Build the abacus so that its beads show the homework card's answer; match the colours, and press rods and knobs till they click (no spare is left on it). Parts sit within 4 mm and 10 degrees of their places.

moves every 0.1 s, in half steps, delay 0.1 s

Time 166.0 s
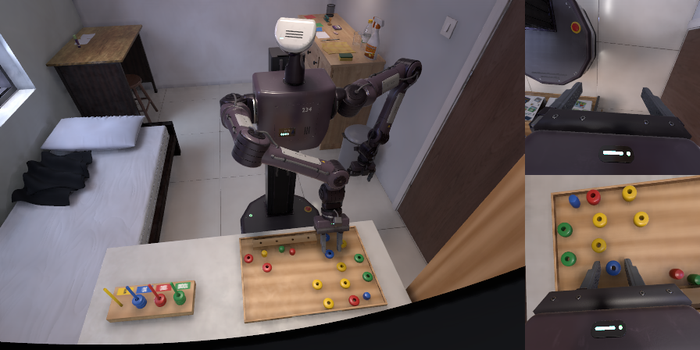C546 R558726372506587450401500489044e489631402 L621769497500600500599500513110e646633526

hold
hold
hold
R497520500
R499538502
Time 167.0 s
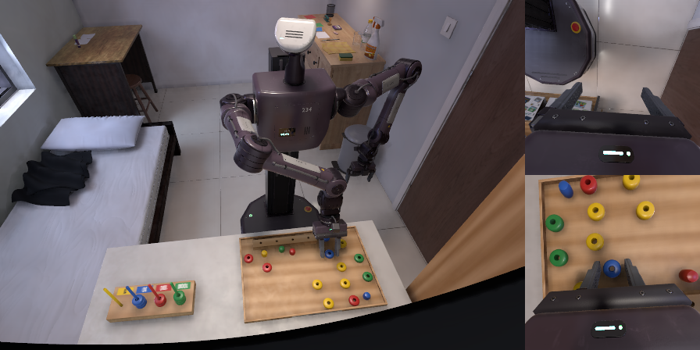C546 R558734372506587450401500489044e490636401 L621769496500600500599500512110e646633526

R496500502498500499460
R497500500498500499460
R499498502500500500460
hold
hold
hold
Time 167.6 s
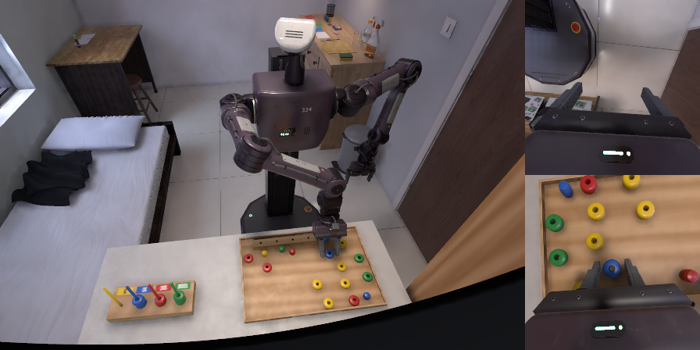C546 R558734372506587450401500489044e490636401 L621769496500600500599500513110e646633526

R497498500500500500465
hold
R497494500
R490468500
R478440496
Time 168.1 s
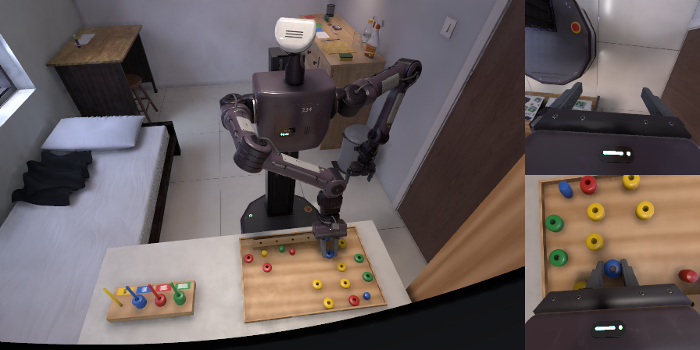C546 R557733372506587450401500489031e489634401 L621770496500600500599500512110e646633526

R455428490
R431430482e430448501
R415440478
R406452476
R404462475
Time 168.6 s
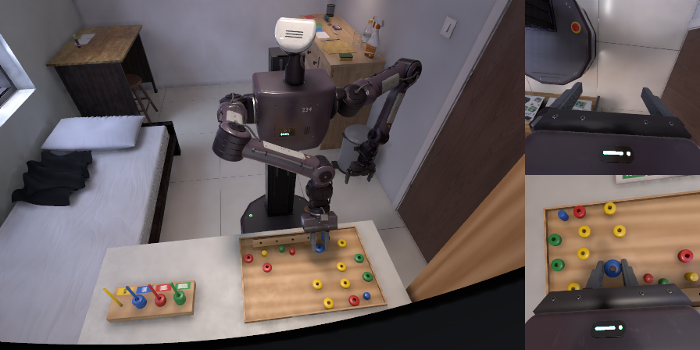C546 R541715367506586450401500489031e468622402 L621769497500600500599500512110e646633526

R400468475
R400470475500502500500e404484527
R400470475e409486533
R400470475e409490540
R400470475
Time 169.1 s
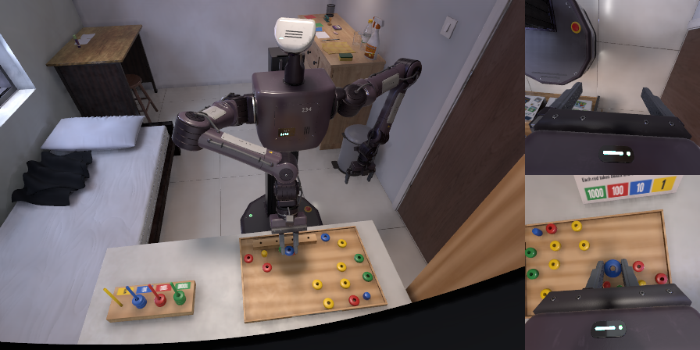C546 R514707359506586450401500489031e440618410 L621769496500600500599500513110e646633526

R398470473
R401470473
R400470475
R400470475
R400470475e448510551
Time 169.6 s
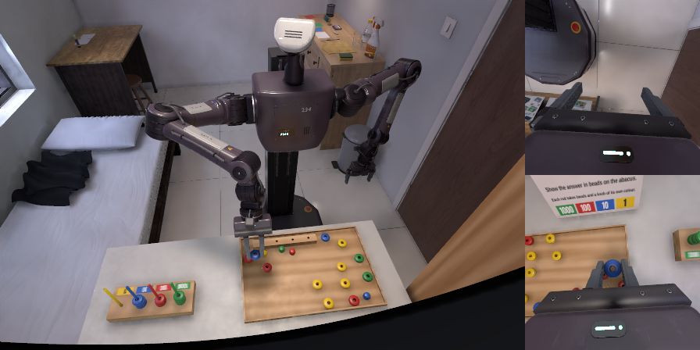C546 R486699352506587450401500489031e419621424 L621769496500600500599500513110e646633526

R399468472e455510549
R401468473500502500500e461516543
R400470475e469514539
R400472475
R401470473
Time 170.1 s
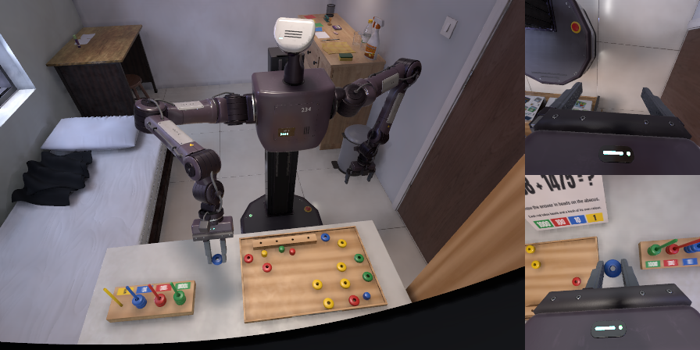C546 R459690344505587450400501490031e408625436 L620769496500600500599500512110e646634526

R398470473
R400472475
R400474475
R399476472
R399482472
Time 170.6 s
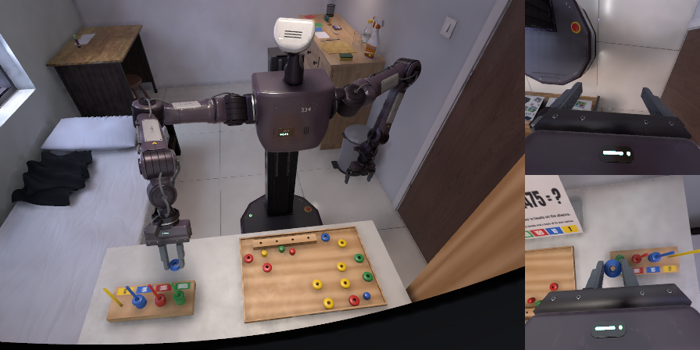C546 R434684336506587451400501490031e406627440 L620769497500600500599500513110e646633526

R400490475499502502500
R402502476
R408516478
R433534484
R461544489
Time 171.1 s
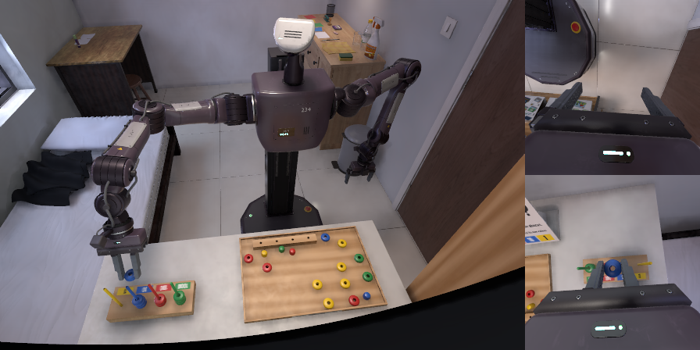C546 R405684328505587450400501491031e408628436 L620769496500600500599500512110e646633526

R482542497
R496532502
R502516504
hold
hold
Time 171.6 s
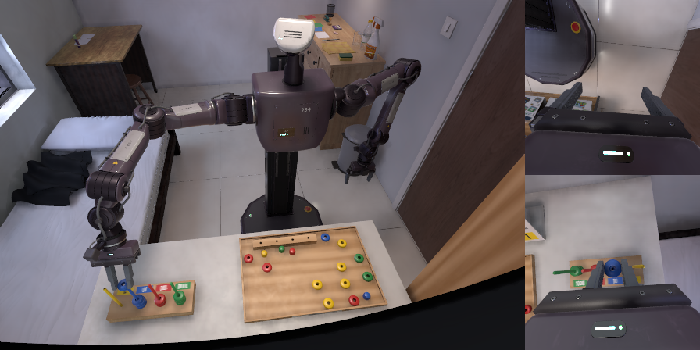C546 R401693327505587450400500491031e407631436 L620769496500600500599500512110e646633526

hold
hold
hold
R503498502
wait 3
R500506503
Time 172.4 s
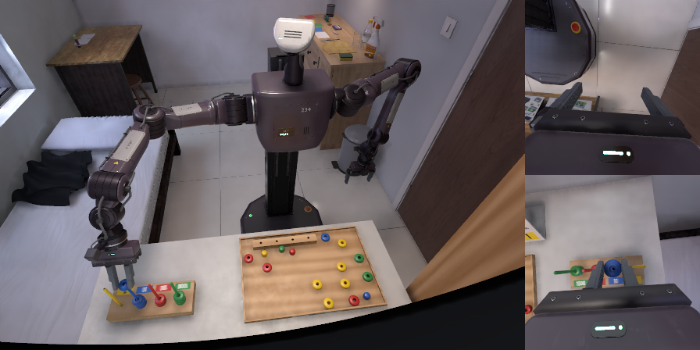C546 R402693327505587450400500491031e407631436 L620769496500600500599500512110e646633526

R500516503
R500522503
R500524503
R500536503
R502550501
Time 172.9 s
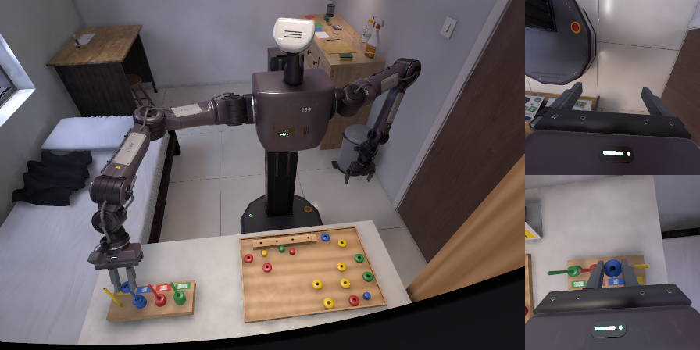C546 R401699327505587450400500491031e407633436 L620769496500600500599500512110e646633526

R502566501
R500572503
R500558503
R500534503
R500514503
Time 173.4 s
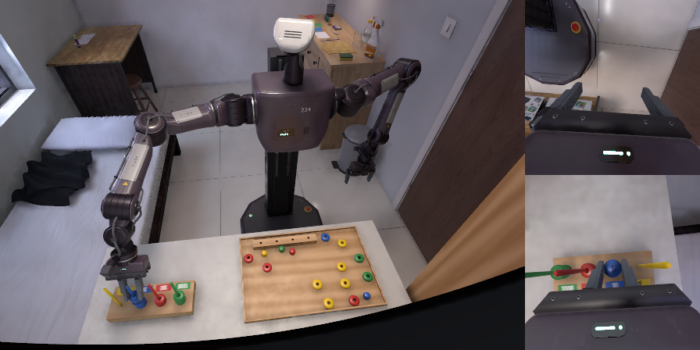C546 R401715327505587450400500491031e407638435 L620769496500600500599500512110e646633526

hold
hold
R502498501500500500514
R502498501
hold
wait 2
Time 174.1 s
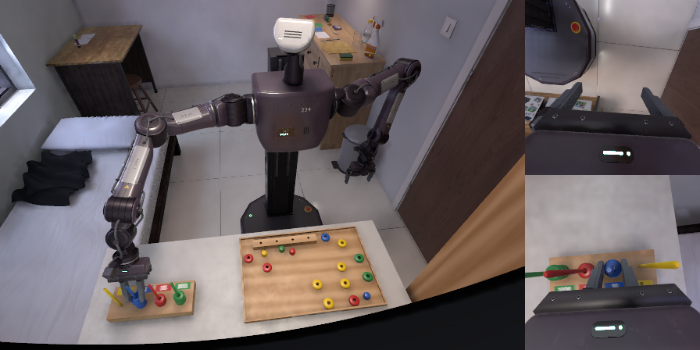C546 R401717327505587450400500491034e407638435 L620769496500600500599500513110e646633526

hold
R500492503
R500466503
R502436501
R503414502
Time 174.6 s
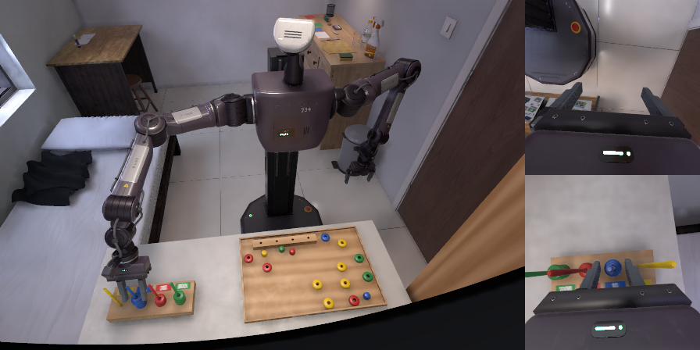C546 R401715327505587450400500491045e407637435 L620769496500600500599500512110e646633526

R508404503
R526410504
R547428507
R572452510
R591474511
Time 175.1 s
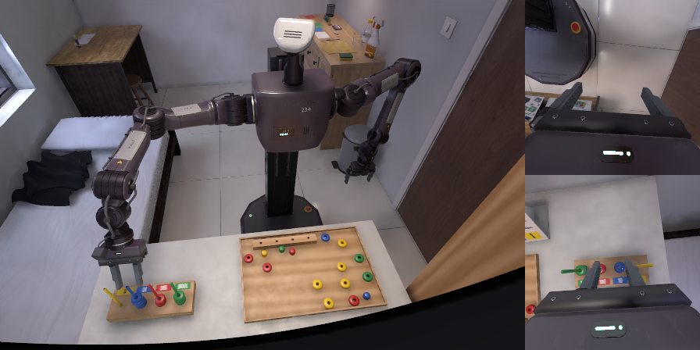C546 R409690328505586450400500491045e406631437 L620769497500600500599500513110e646633526

R601492511
R602506512
R602514512e509490487
R601516514
R601516514500498500500
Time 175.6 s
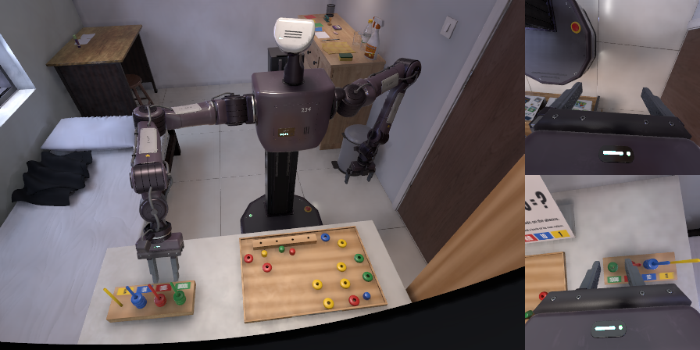C546 R437691331504587450400500491045e408630435 L620769496500600500599500513110e646633526

R603518515
R601516514
R599516513e533486462
R602516512e538486458
R602516512e542490456
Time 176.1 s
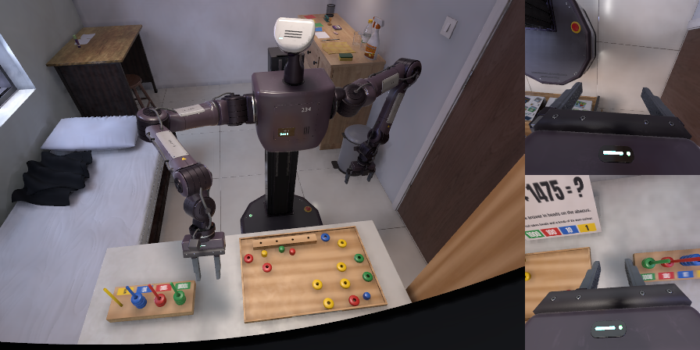C546 R465696335505587450400500490045e416627425 L620769496500600500599500512110e646633526

R601518514e548490454
R599516513e553490454
R599516513500498500500e557492455
R599516513e566496454
R599516513e572498456
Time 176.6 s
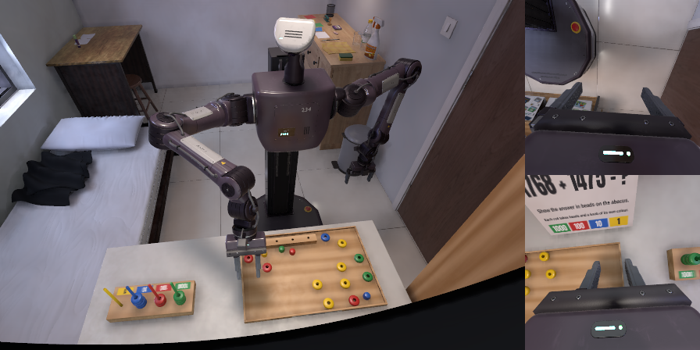C546 R493701338505587450401500490045e432625412 L621769496500600500599500512110e646633526

R601516514e574500459
R599516513e580504461
R598518514e581506467
R597520513e584510472
R595526512e585512478
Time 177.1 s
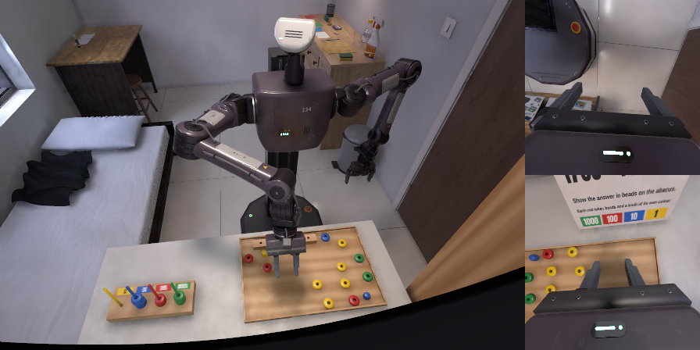C546 R519706341505587450401500490045e450625404 L621769496500600500599500513110e646633526

R589538513500498500500
R581550511
R556558508
R531560505
R512548504
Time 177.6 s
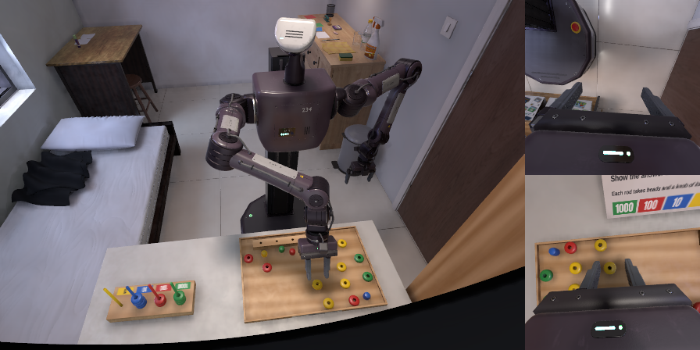C546 R542720344505587451401499489045e473634399 L621770496500600500599500512110e646633526

R502532501
R497516500
hold
hold
hold
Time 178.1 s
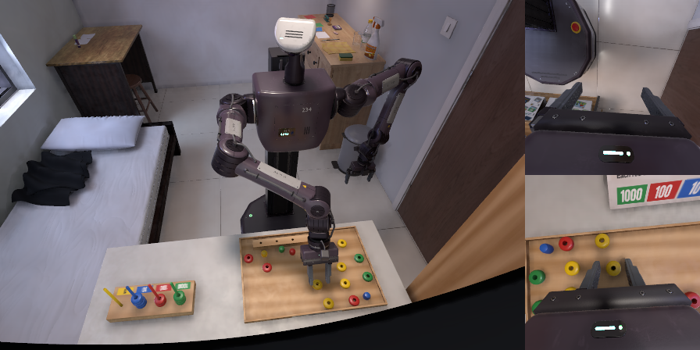C546 R543726344505587450401500489045e474637399 L621769497500600500599500513110e646633526

hold
hold
R496498502
hold
R496498502
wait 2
R500518503
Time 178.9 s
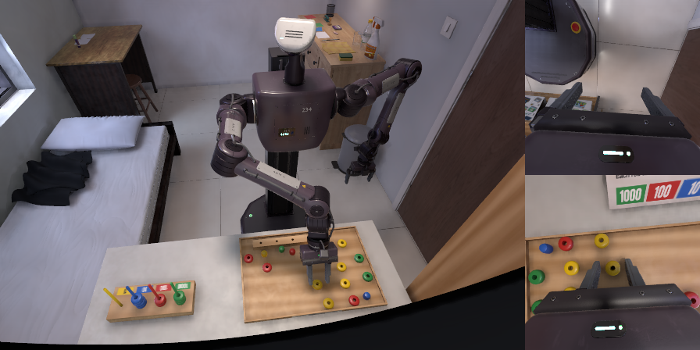C546 R543726344505587450401500489045e473637399 L621769496500600500599500512110e646633526

R500538503500500497500
R499540502
R497528500
R499512502
hold
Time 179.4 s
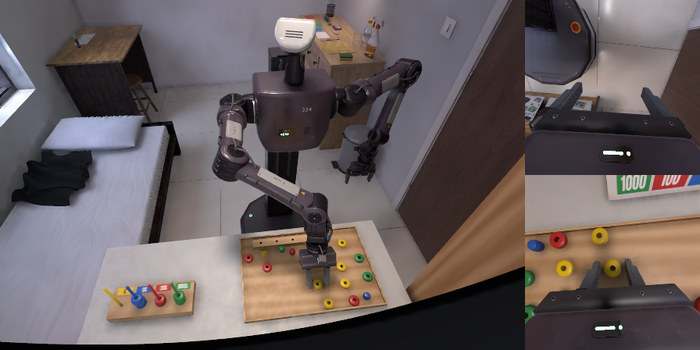C546 R543734344506587450401501489045e474641398 L621769496500600500599500512110e646633526

hold
R499498502500500500460
R497500500500500500460
R499500502500500500460
hold
hold
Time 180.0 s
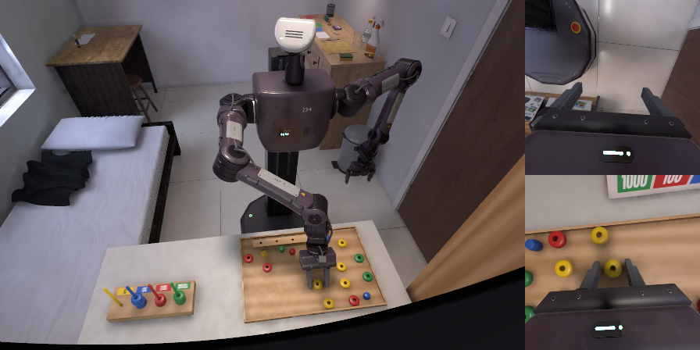C546 R543734344506587450401501489045e474642398 L621769496500600500599500513110e646633526

R496498502500500500465
hold
hold
R497492500
R492468501
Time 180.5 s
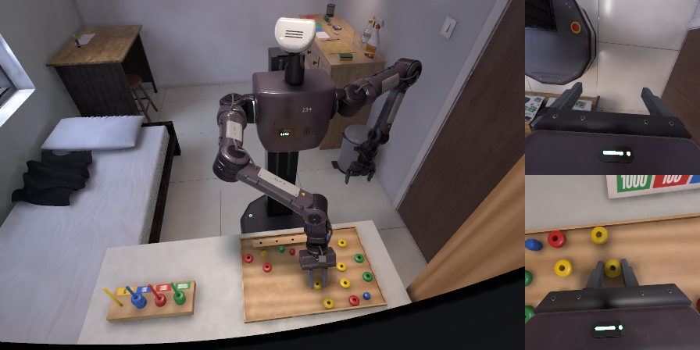C546 R543734344506587450401500489031e474641398 L621769496500600500599500512110e646633526

R480442500
R455428497
R433428494e439452510
R414440492
R405452491
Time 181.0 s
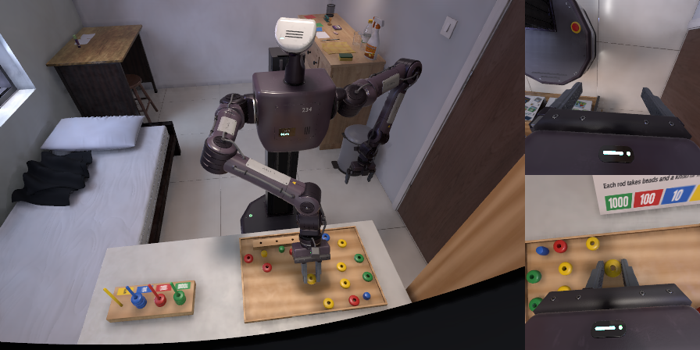C546 R534720343506586450401501489031e464633399 L621770496500600500599500512110e646633526

R403462491
R401466490
R398470491
R398470491e429486537
R398470491500502500500
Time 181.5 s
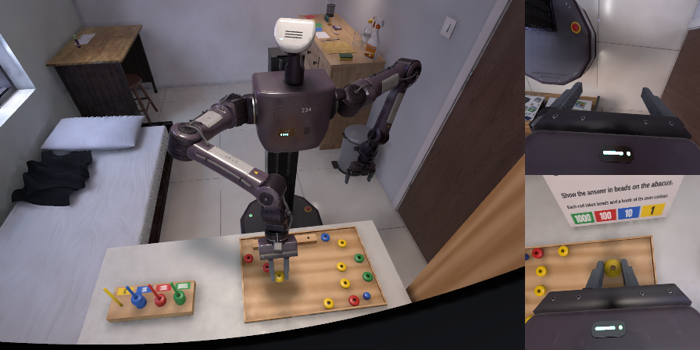C546 R505708340506587450401501489031e436626409 L621769496500600500599500512110e646633526

R400470492
R400470492
R398468491
R398470491
R399470489e458500544
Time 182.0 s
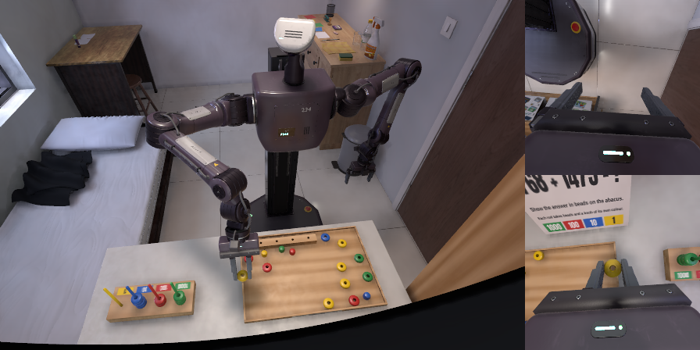C546 R477700336506587450401501489031e418627422 L621769496500600500599500513110e646633526

R399470489
R400470492
R400470492
R400468492
R400470492500502500500
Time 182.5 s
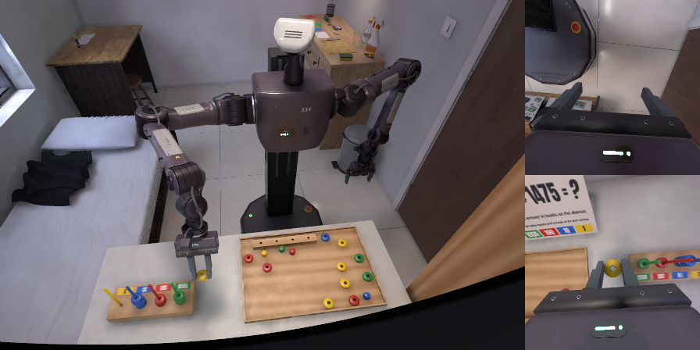C546 R449692333506587450401501489031e409629433 L620769497500600500599500512110e646633526

R401470490
R401470490e492496514
R399472489e497492508
R398474491e499494504
R400478492e503494500
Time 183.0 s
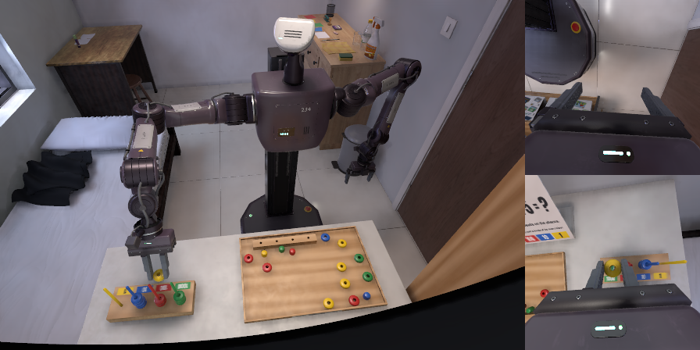C546 R421684330506587451401501490031e407628437 L620769496500600500599500513110e646633526

R397484492499502502500
R398488491
R401502490
R410518492
R435534495
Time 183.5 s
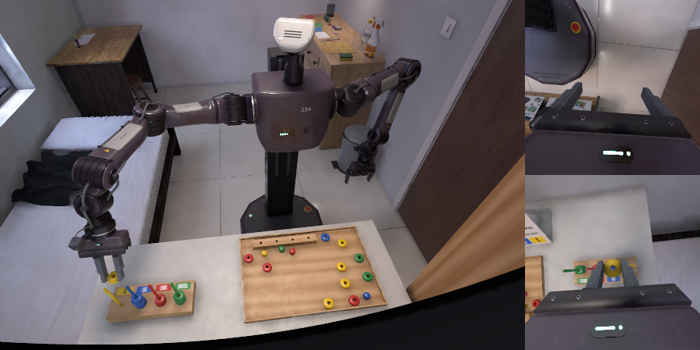C546 R394683327506587450400501491031e410628432 L620769496500600500599500512110e646633526

R461544499
R484540501
R496528502
R502514501
hold
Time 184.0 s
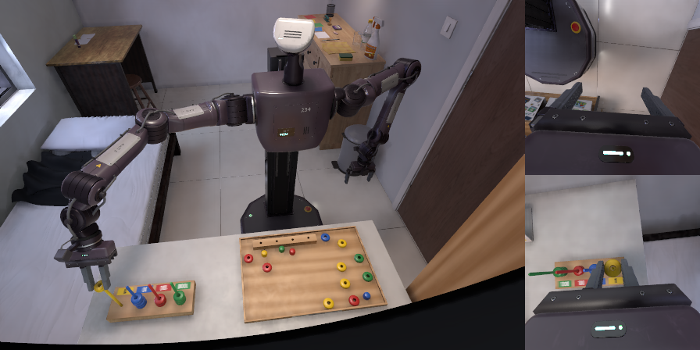C546 R386693326505587450400501491031e411631430 L620769496500600500599500512110e646633526

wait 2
R500498503
hold
R504498505
R505498504
hold
